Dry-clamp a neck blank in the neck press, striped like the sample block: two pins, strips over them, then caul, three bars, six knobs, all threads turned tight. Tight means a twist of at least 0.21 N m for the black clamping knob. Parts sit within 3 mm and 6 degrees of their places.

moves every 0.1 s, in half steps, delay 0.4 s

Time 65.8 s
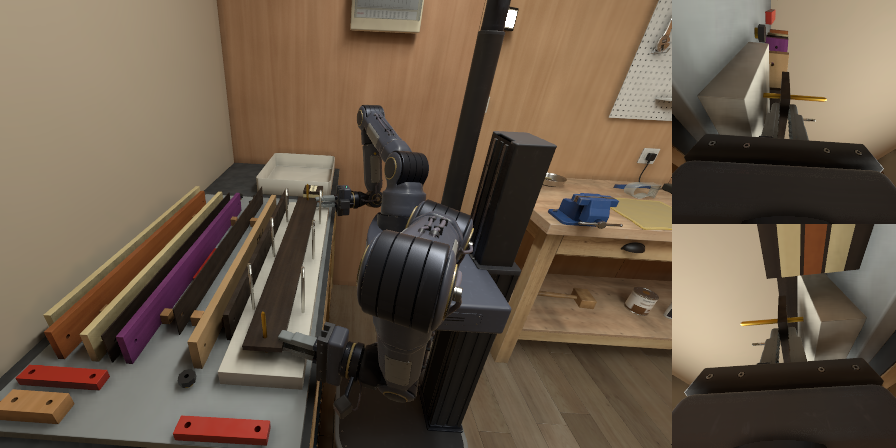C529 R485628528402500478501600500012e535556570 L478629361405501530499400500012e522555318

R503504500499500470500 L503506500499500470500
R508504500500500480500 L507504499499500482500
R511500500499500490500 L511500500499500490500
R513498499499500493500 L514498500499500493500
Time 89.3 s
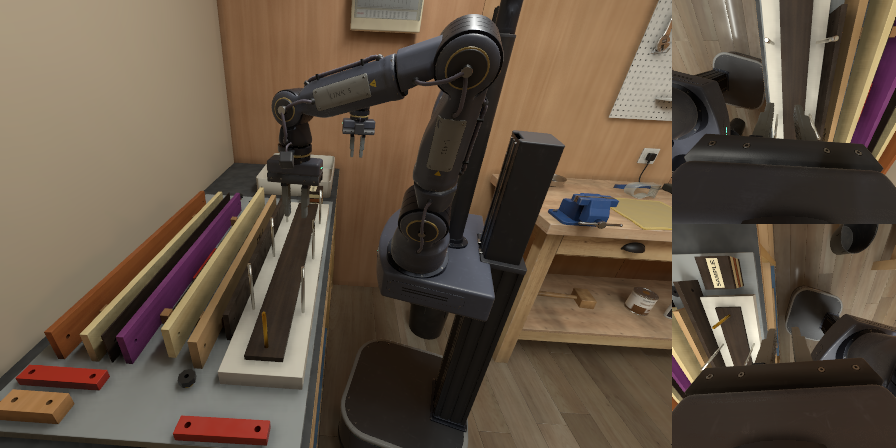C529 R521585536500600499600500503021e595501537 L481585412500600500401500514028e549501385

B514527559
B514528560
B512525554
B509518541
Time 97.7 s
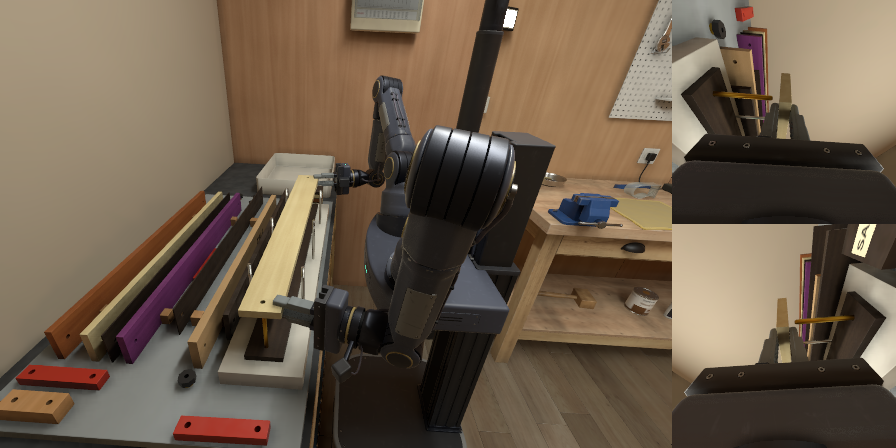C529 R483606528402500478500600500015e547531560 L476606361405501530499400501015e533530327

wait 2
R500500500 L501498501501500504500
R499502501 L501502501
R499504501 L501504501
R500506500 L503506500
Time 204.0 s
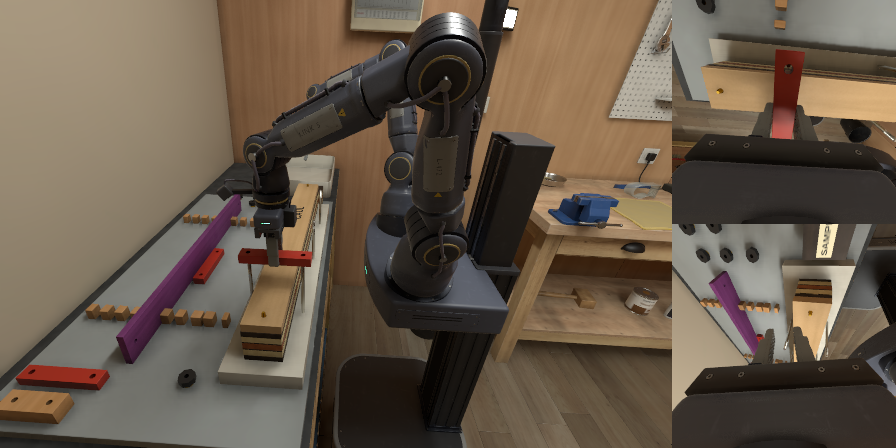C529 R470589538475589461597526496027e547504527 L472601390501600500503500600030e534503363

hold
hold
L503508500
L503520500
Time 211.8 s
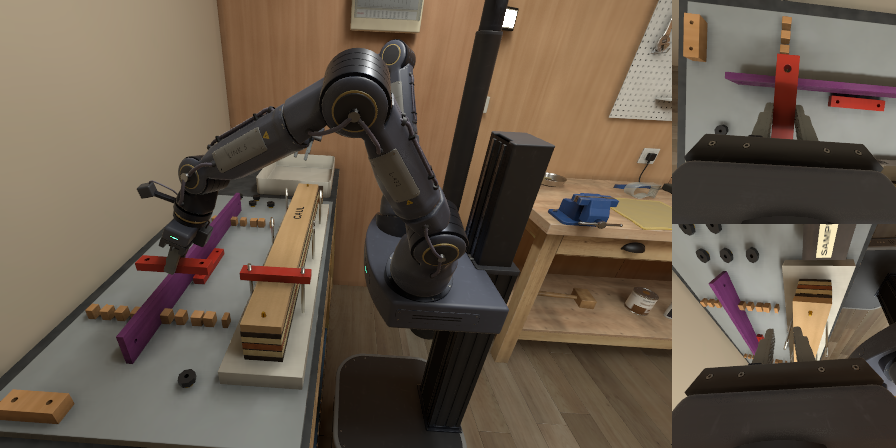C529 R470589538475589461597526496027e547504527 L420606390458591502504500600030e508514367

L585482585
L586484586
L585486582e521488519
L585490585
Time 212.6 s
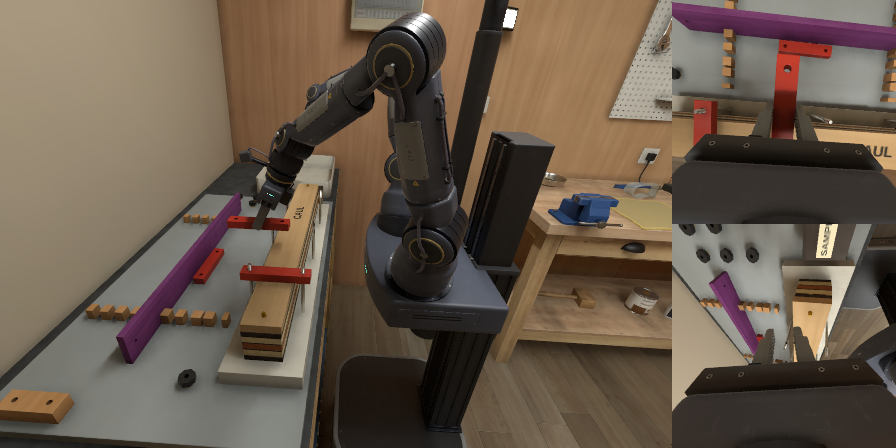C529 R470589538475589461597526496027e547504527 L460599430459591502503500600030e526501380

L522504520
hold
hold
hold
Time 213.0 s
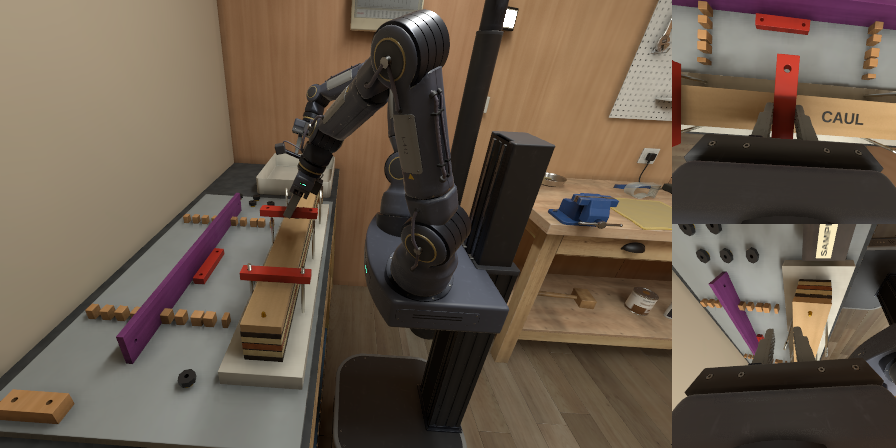C529 R470589538475589461597526496027e547504527 L473599443459591501503500600030e528500385

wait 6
L501498496
hold
hold
hold
L501504499
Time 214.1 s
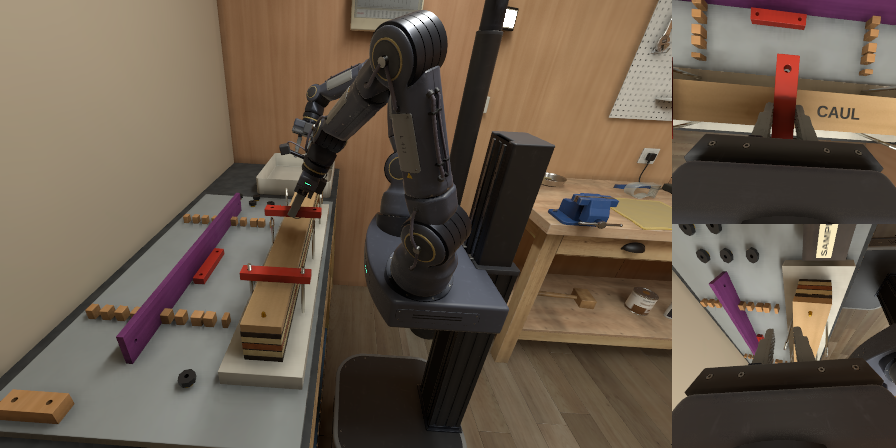C529 R470589538475589461597526496027e547504527 L474599445459591502504500600030e527500387

L501512499
L501516499
L501514499
L501508499
hold
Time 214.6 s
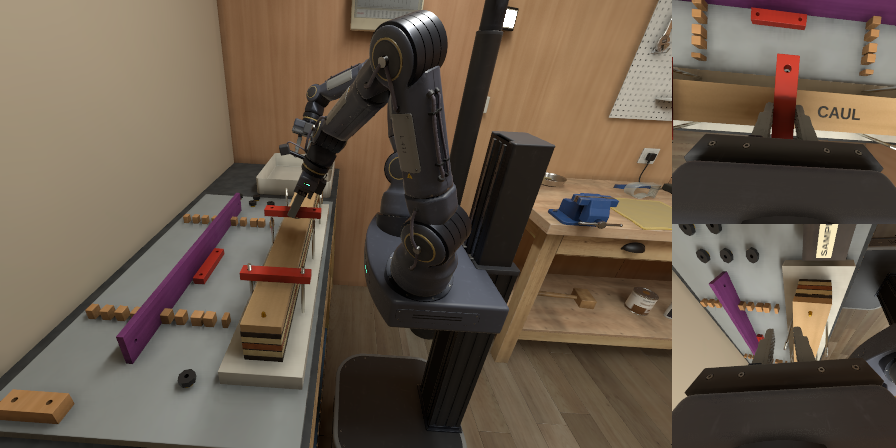C529 R470589538475589461597526496027e547504527 L474600444459591502504500600030e527500387

hold
hold
L503510497
L503522497
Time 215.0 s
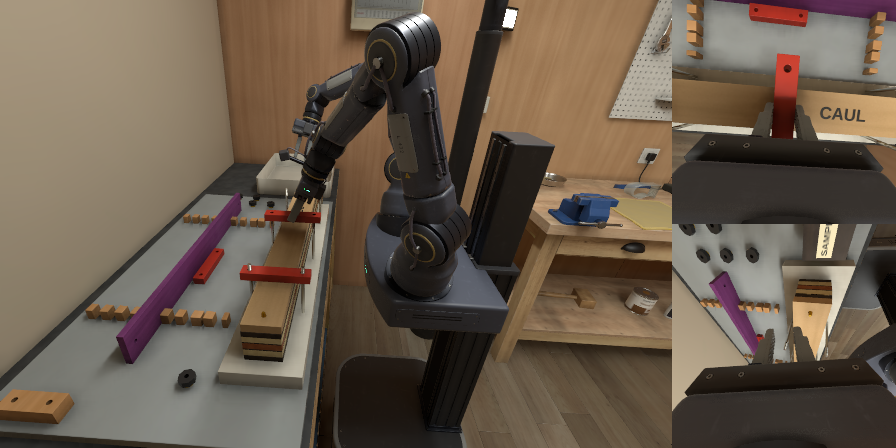C529 R470589538475589461597526496027e547504527 L473603445459591502504500600030e526501389

L501526499
L503522500
L504520499
L501516499501500501512
hold
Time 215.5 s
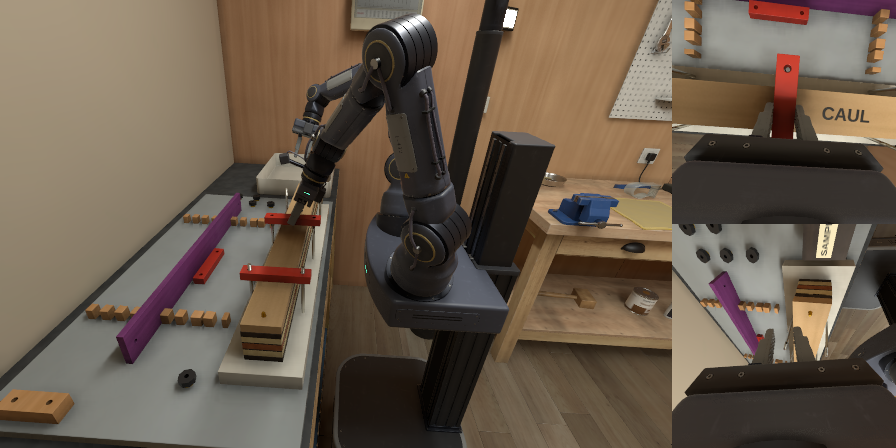C529 R470589538475589461597526496027e547504527 L474606444459591502503500600030e524501391

hold
L503500497
hold
hold
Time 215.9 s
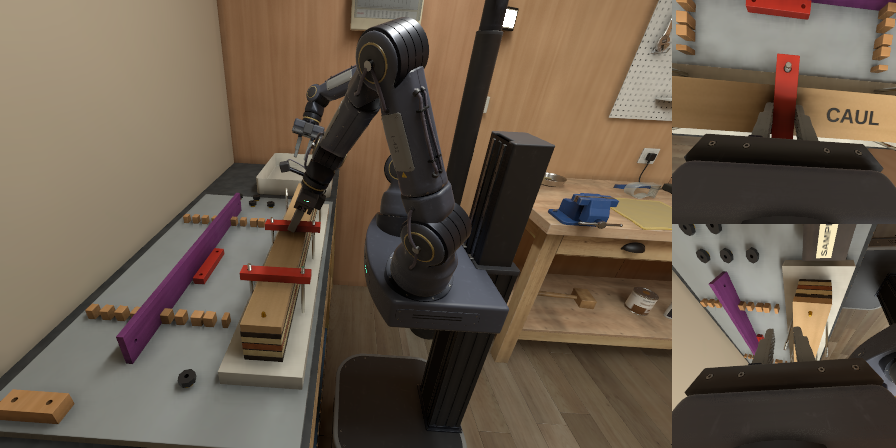C529 R470589538475589461597526496027e547504527 L473611445459591502504499600031e522502394

hold
L503478497
L497456497499504499460
L479432495493516496460
L455424494486530491460
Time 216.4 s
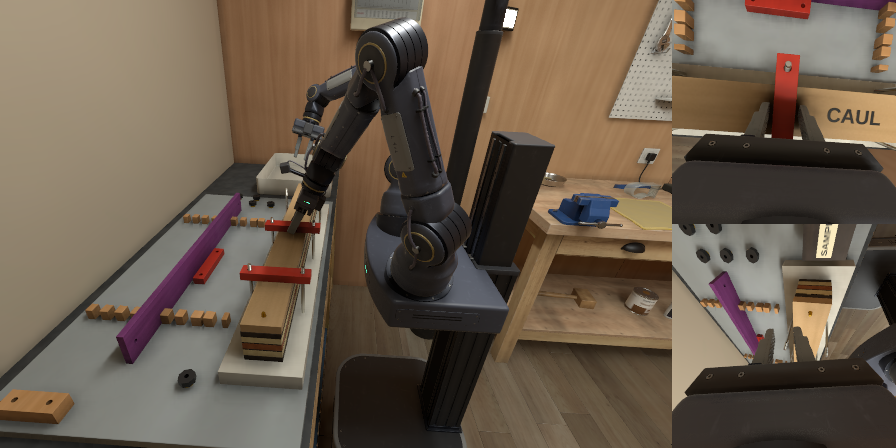C529 R470589538475589461597526496027e547504527 L473611445459591502504499600042e522502394

L425452492479548487500
L400490491476564484471
L397524491476572481500
L398538490476578478500
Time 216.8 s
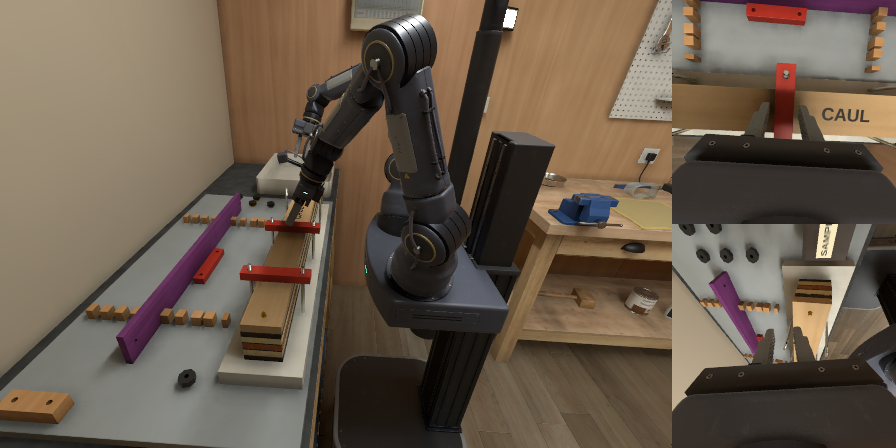C529 R470589538475589461597526496027e547504527 L471602444460592502509502600042e525501389

L404548490481582480500
L407556490483584480500
L410564487486584480500
L412570490490578481500
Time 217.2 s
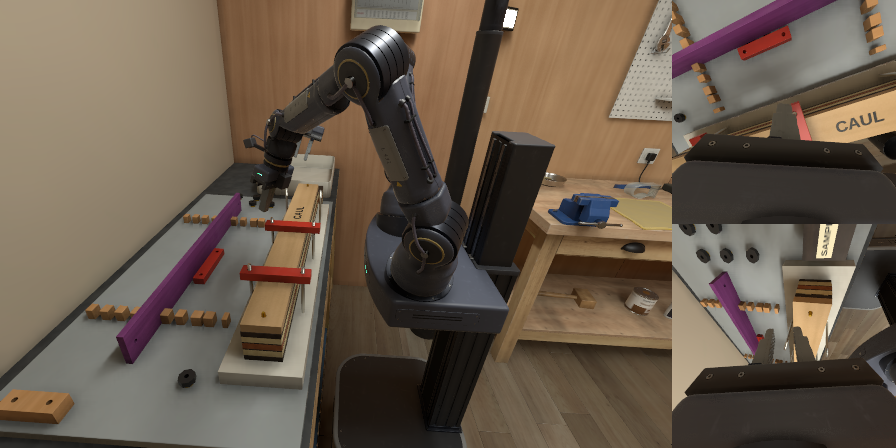C529 R469590538475589461597526496027e547504527 L452599443472596502552513585000e511508387

L418576490496568484500
L427580493499558487500
L448574495499536493500
L470558495499514499500
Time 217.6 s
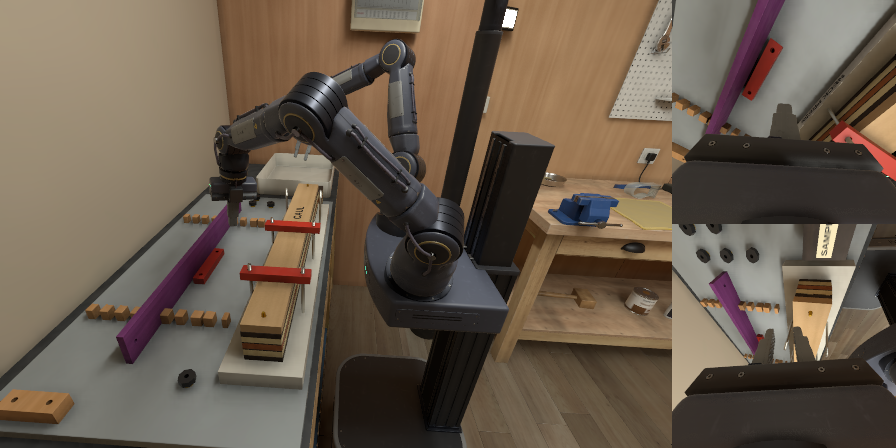C529 R469589538475589461597526496027e547504527 L431611441490599501593509537000e489526389

L487530498
hold
L501498499500500503500
L501496499
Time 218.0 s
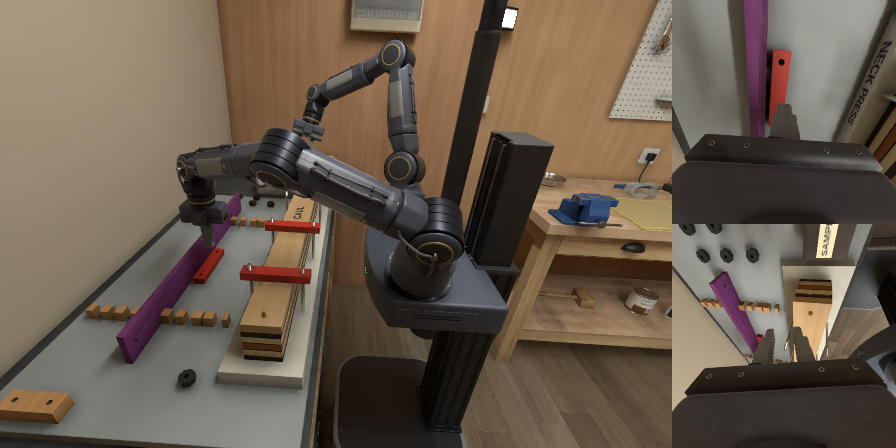C529 R469590538475589461597526496027e547504527 L415628440501600500600499497000e476549395

hold
hold
hold
L503524500e494520497
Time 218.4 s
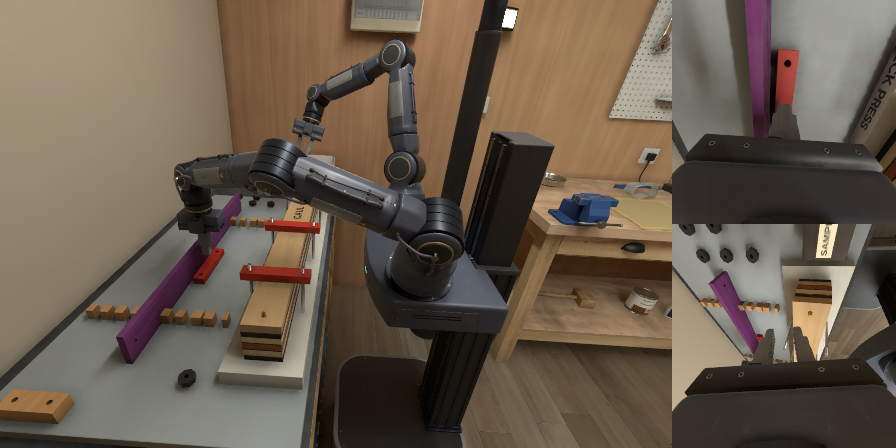C529 R470589538475589461597526496027e547504527 L413632440501600500600499495000e475552396

L504546501
L503542500
L501522499
L503508497
L504502499
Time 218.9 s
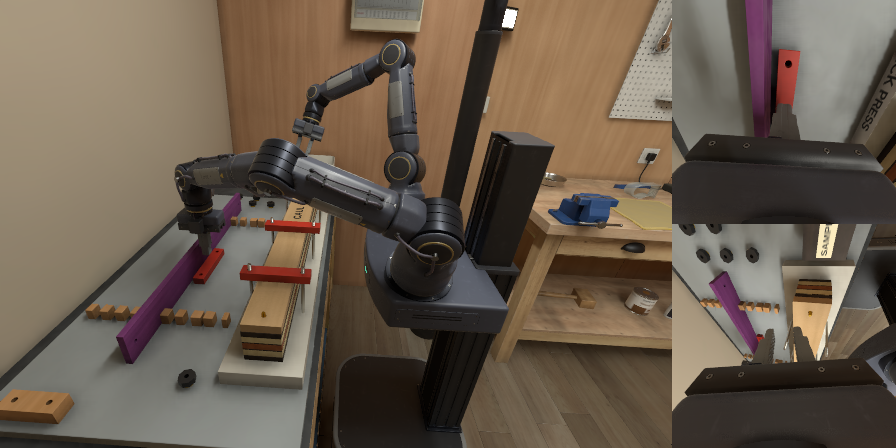C529 R470589538475589461597526496027e547504527 L413634440500600500600500495000e474553396

L509500497
L517500497
L523500498
L526500498
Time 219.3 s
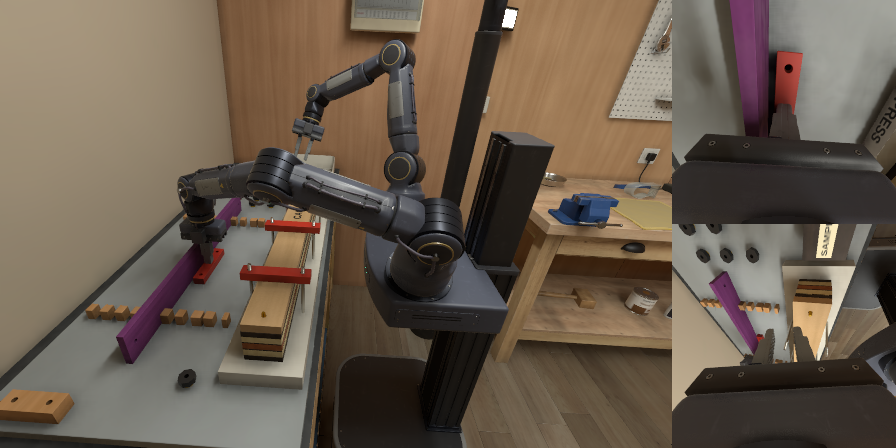C529 R470589538475589461597526496027e547504527 L413640440500600500600500495000e474556397

L523500498
L518500499
L511500497
L506500497
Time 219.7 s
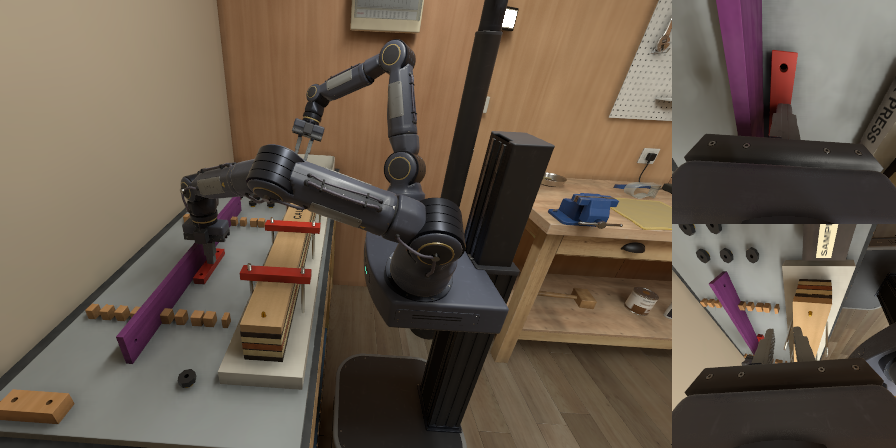C529 R470589538475589461597526496027e547504527 L417640440500600500600500495000e474553394

hold
hold
hold
L501488499
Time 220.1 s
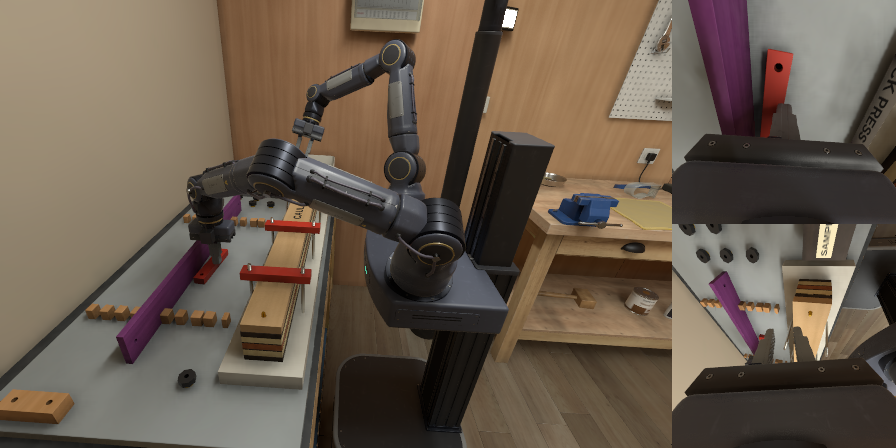C529 R470589538475589461597526496027e547504527 L419640440500600500600500495000e475551393

L501478499500494500538
L500472503497462503500
L498472507493428504500
L500478508490412504500
L500484511491404506500
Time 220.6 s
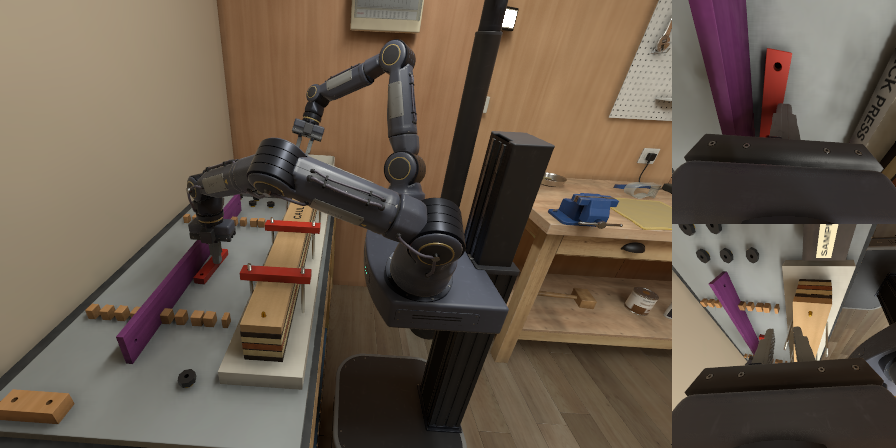C529 R469590538475589461597526496027e547504527 L420639440500600500600500496000e475551393

L500488508491404508500
L500490508493402510500
L500492508493404513500e504504535
L500492508491404514500
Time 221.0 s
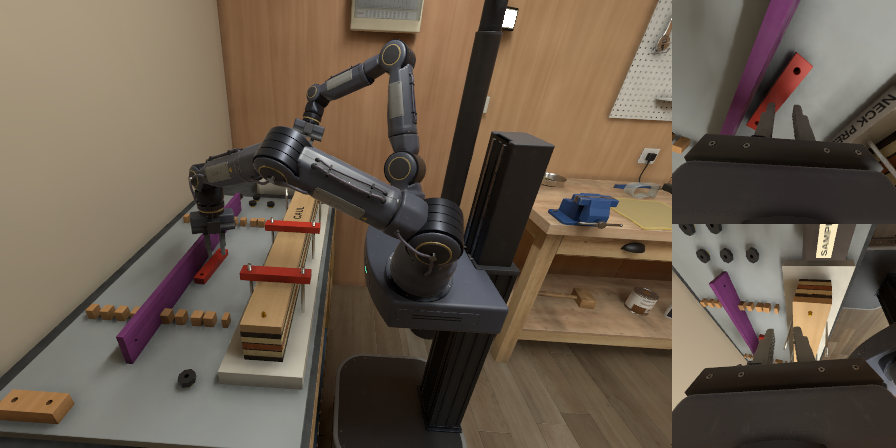C529 R470589538475589461597526496027e547504527 L419634442499600494588504547032e477547399

L500492508493404515500
L500492511494404517500
L500494511493406518500
L498494510493404521500
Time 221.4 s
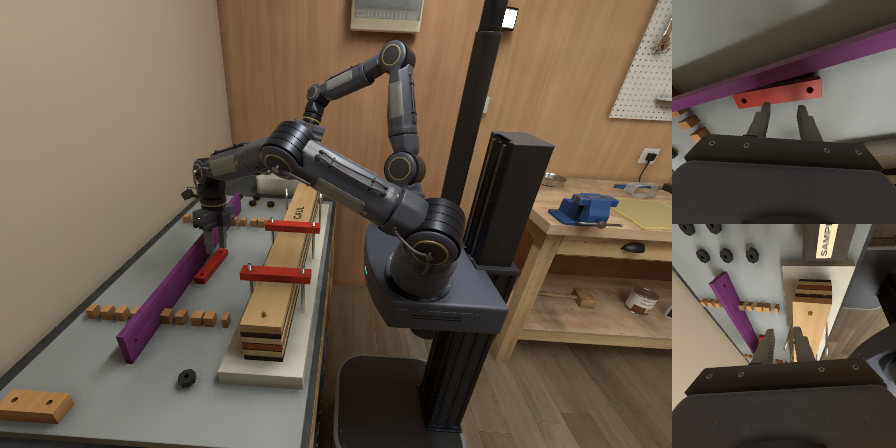C529 R470590538475589461597526496027e547504527 L419632444498599487534513593038e479546407

L498496510494406523500
L500496511494408523500
L501500513494406525500
L498504513492412527500
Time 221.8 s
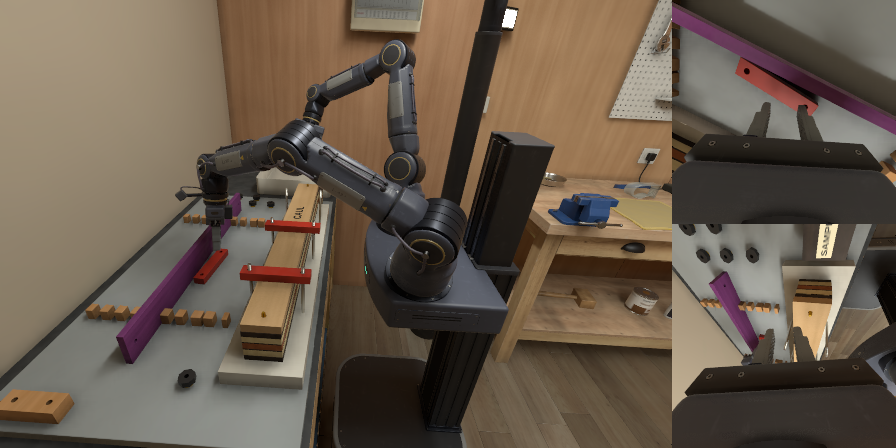C529 R470589538475589461597526496027e547504527 L418631447497598478453518586038e481548418

L498510510494430523500
L500516506498454516500
L501510501500476508500
L501502499500492503500
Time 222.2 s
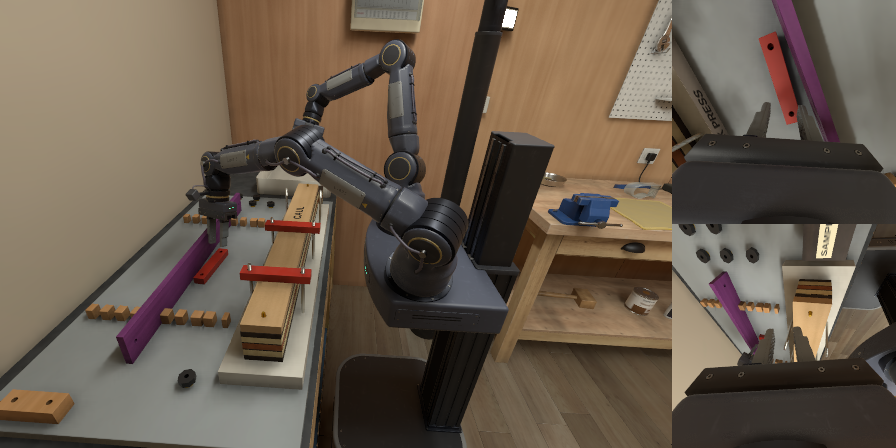C529 R470589538475589461597526496027e547504527 L417631450497596471406507535038e483552427

hold
hold
hold
hold
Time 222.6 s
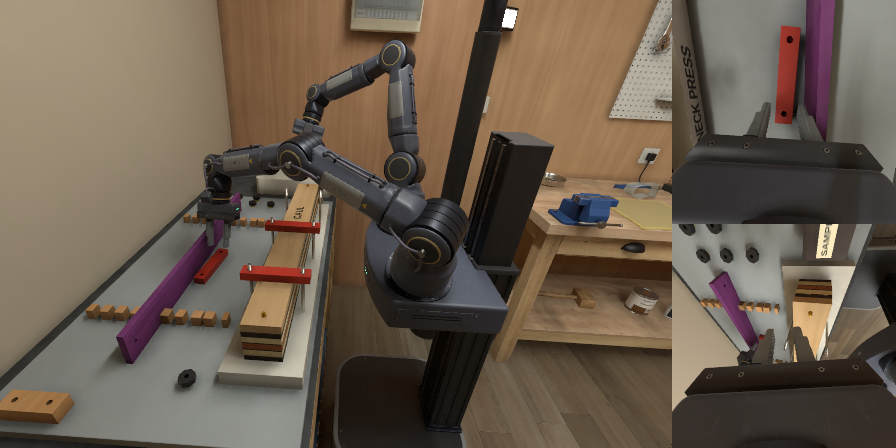C529 R470589538475589461597526496027e547504527 L417633451496595469401501513038e483555429

hold
L501508496
L499520493
L499532490
L500538489500500503500
L502536490
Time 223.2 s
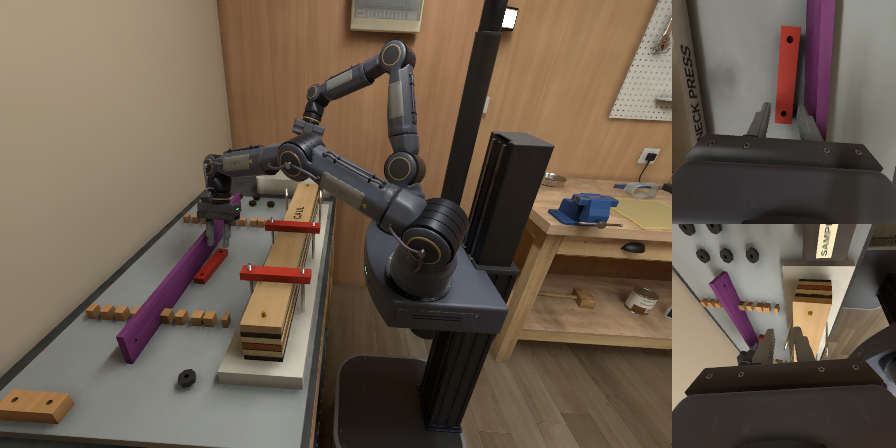C529 R470589538475589461597526496027e547504527 L417634451496595469401500513038e483555430

L502526493
L501514496
hold
hold
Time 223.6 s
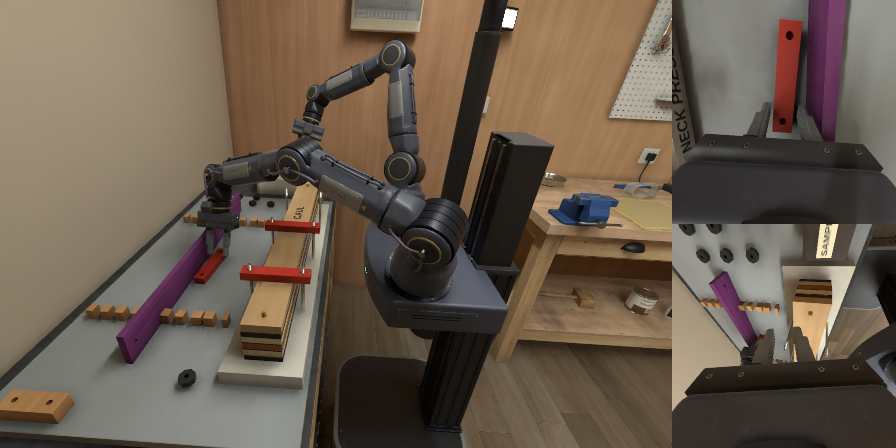C529 R470589538475589461597526496027e547504527 L416642450496595469401500513038e482559429

L501496499500500500462
hold
hold
hold
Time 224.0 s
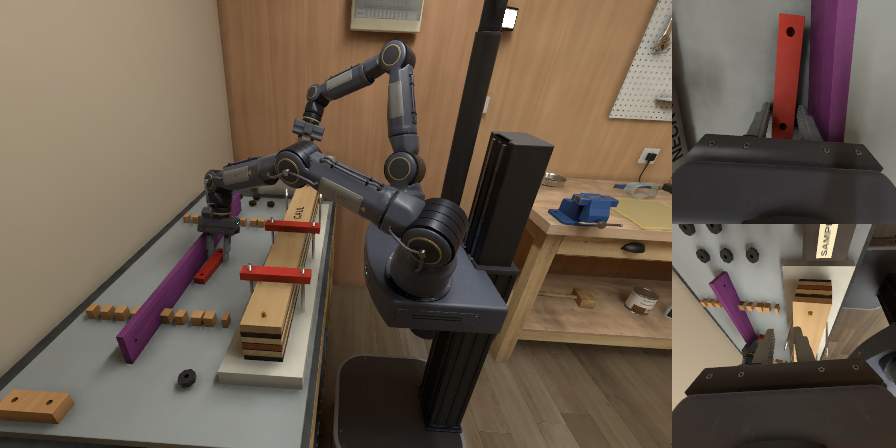C529 R470589538475589461597526496027e547504527 L416644449495595469401500513038e482560429

hold
hold
L510474502500502500500
L520448509501506499500e509458492
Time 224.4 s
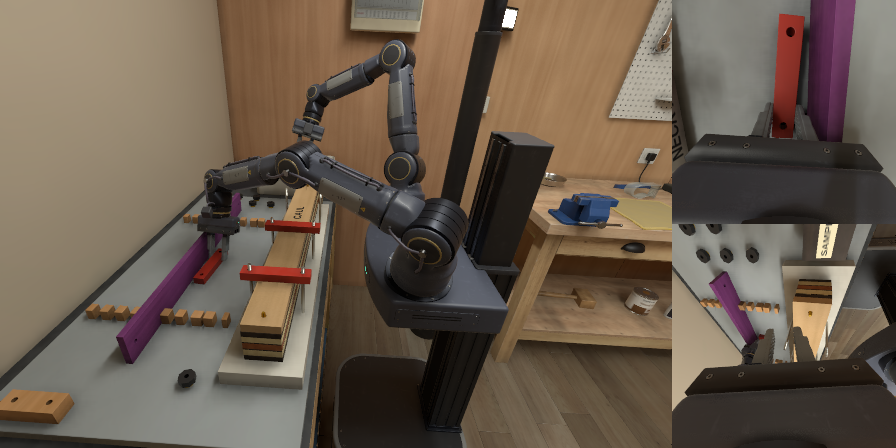C529 R470589538475589461597526496027e547504527 L416644449496595469401500513030e482560429

L539424526504520499500
L562418541504536496500
L574420551506546494500
L578430552506552494500
L580436554506558497500
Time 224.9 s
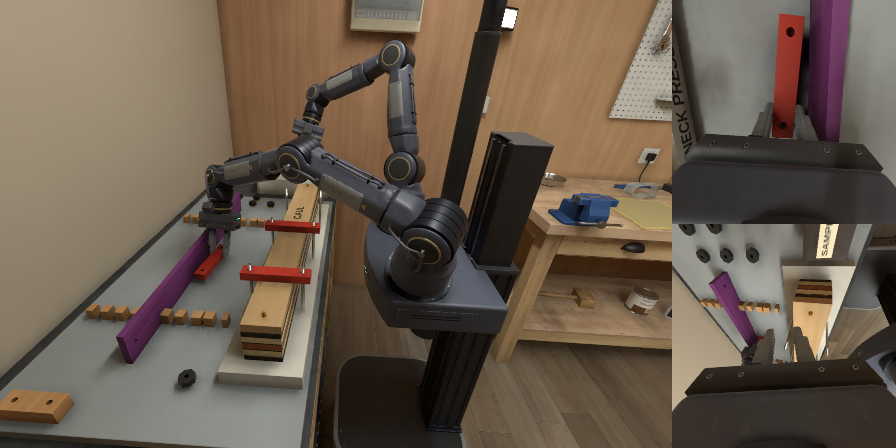C529 R469589538475589461597526496027e547504527 L418639451495595470401500515030e483555429

L584436558506564497500
L584440558504564499500
L584444558503564500500
L587446561500564503500
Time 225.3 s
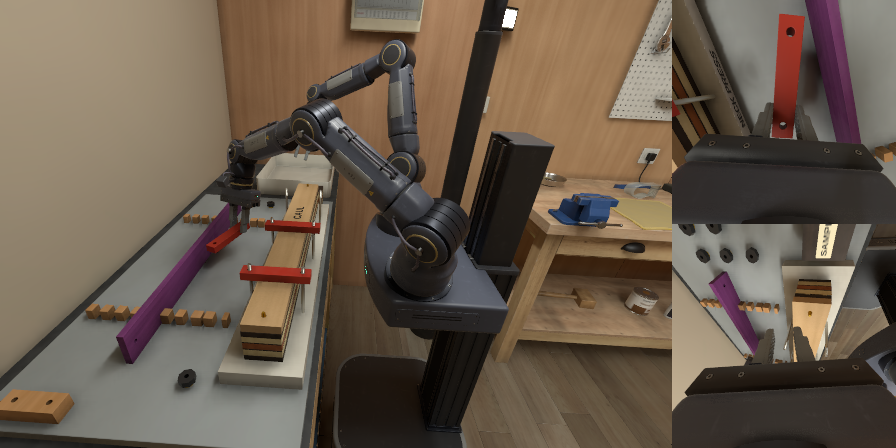C529 R470590538475589461597526496027e547504527 L435621463488597478414502552030e496530426

L589448561500562506500e540464489
L588454560500558506500
L591456560497554506500
L594462562497546506500
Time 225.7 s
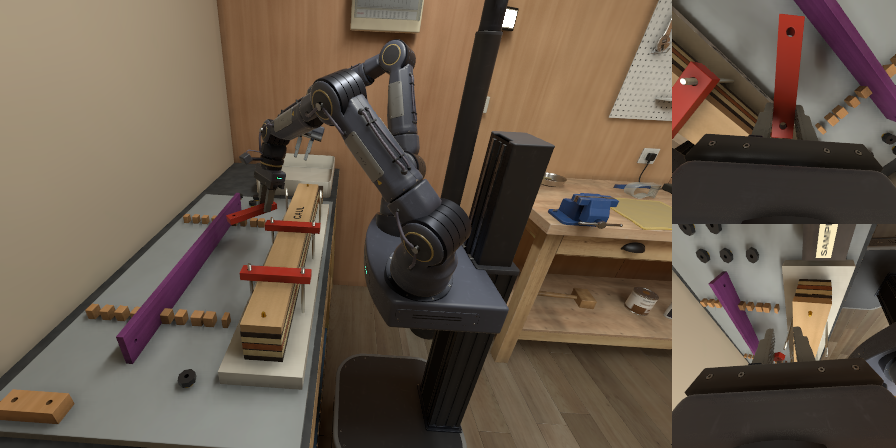C529 R470589538475589461597526496027e547504527 L450610474481597488444500583030e504521423

L591474560497536506500
L574494548499522504500
L549514531501508501500
L525514515
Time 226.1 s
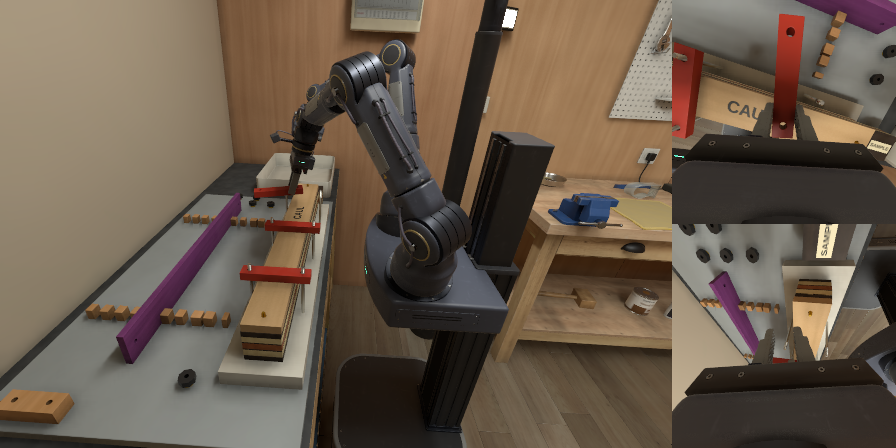C529 R470589538475589461597526496027e547504527 L472599489473596498490499599030e515513423

hold
L503498497
hold
hold
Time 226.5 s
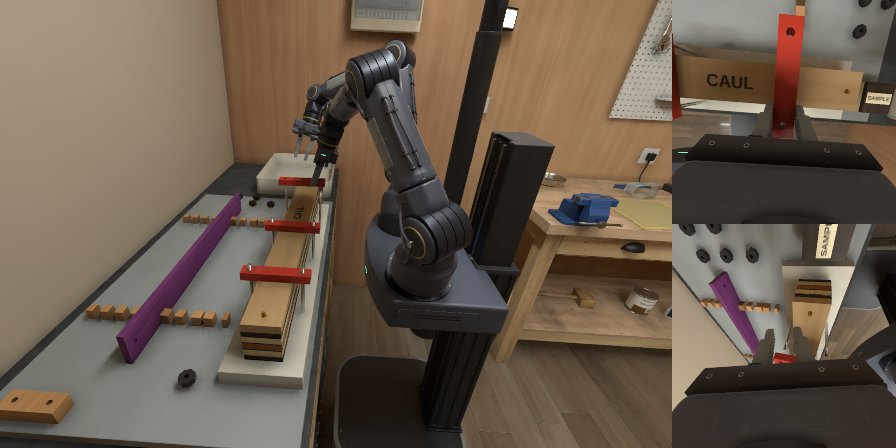C529 R470589538475589461597526496027e547504527 L486599499471596501504500600030e519512427

hold
hold
L500502500499500504500
L497508500500500506500
L500514500
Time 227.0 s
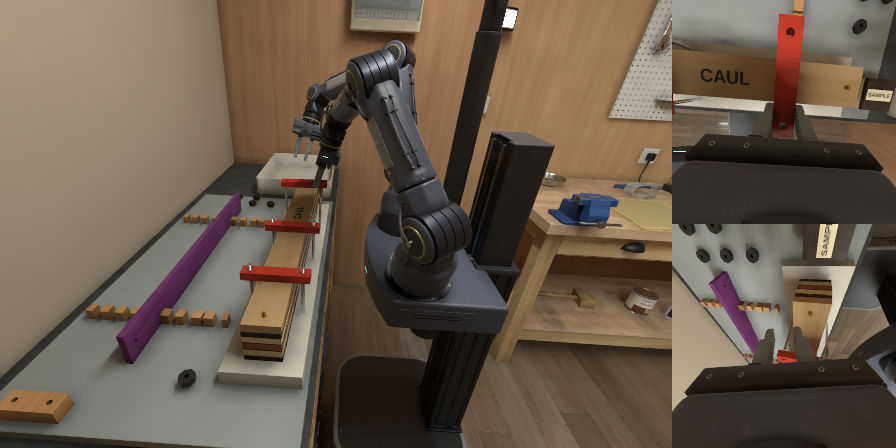C529 R470589538475589461597526496027e547504527 L486599499471596501504500600030e519513427

L500516497500500503500
hold
L503500497
hold
hold
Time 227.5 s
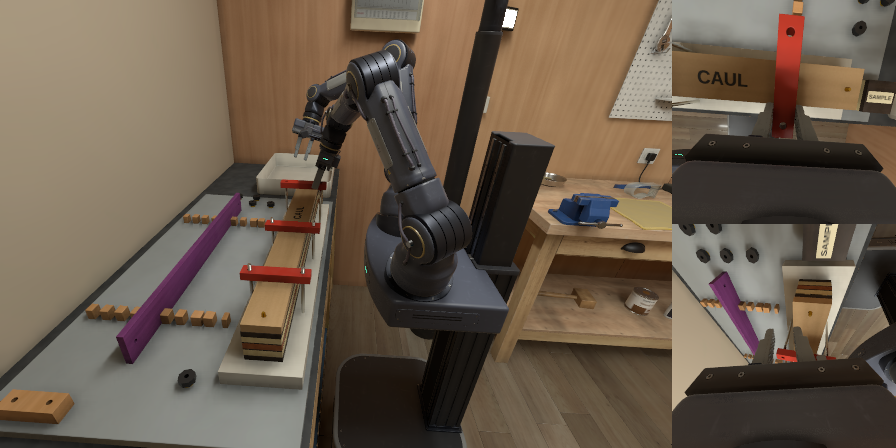C529 R470589538475589461597526496027e547504527 L486602499469595501504500600030e519513429

L501510499
L501522499
L503526497
L503522497
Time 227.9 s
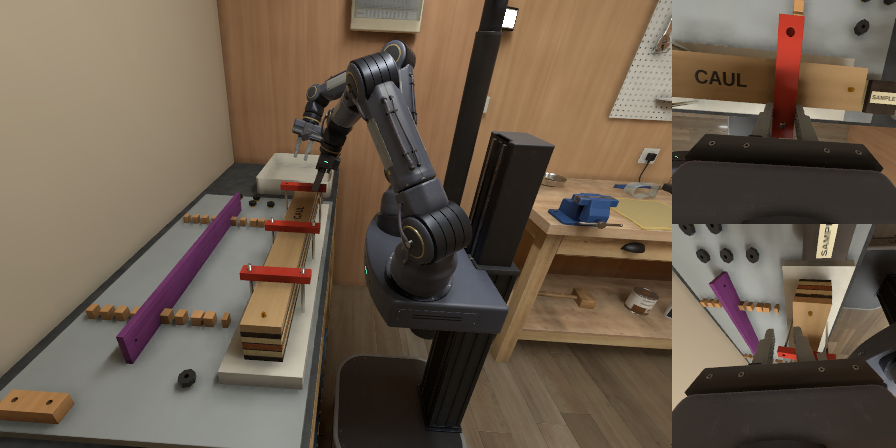C529 R470589538475589461597526496027e547504527 L486603499469595501504500600030e519513429

L503518497
L501516499500500500512
hold
hold
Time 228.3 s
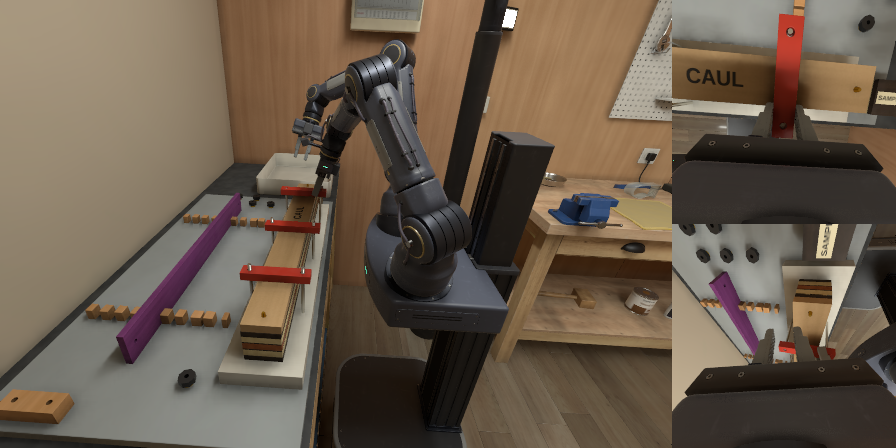C529 R470589538475589461597526496027e547504527 L486609499469595501504500600030e519515431

hold
hold
hold
hold
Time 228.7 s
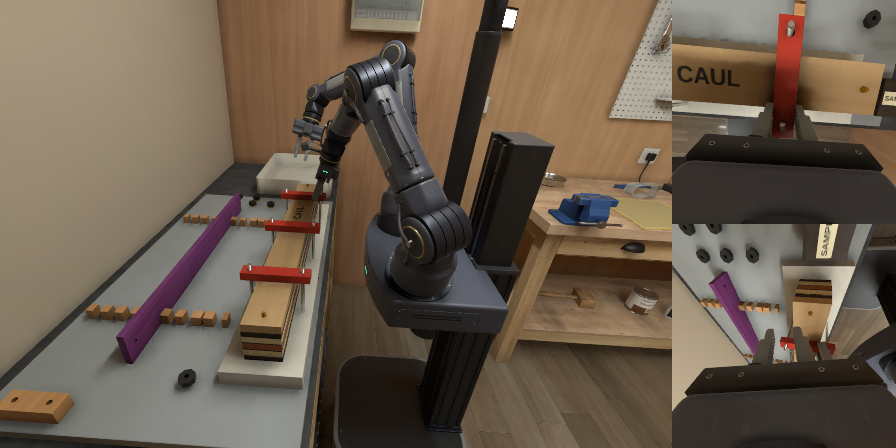C529 R470589538475589461597526496027e547504527 L486611499469595501504500600032e518516432

L503500497
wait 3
L501478499
L499456493500500500504
L492432469501496499500
L483420439503492497500
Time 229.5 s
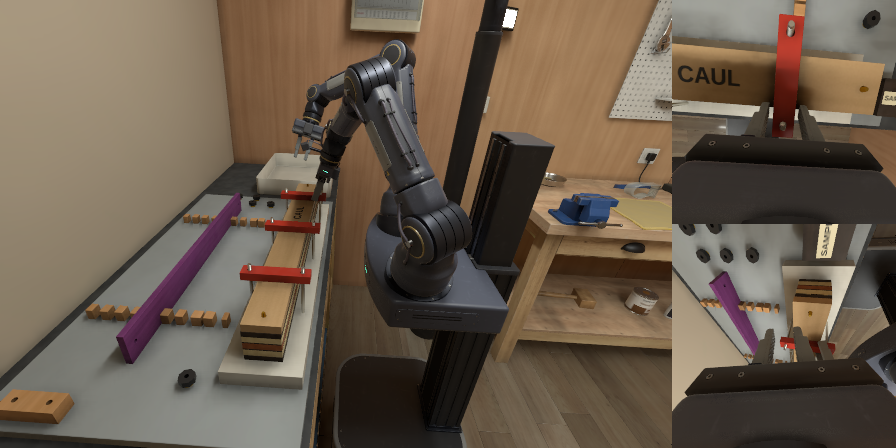C529 R470589538475589461597526496027e547504527 L486611499469595501504500600042e518516432

L473430412503484497500
L467448393504476496500e500468411
L465466389503472494500
L465478386504470493500
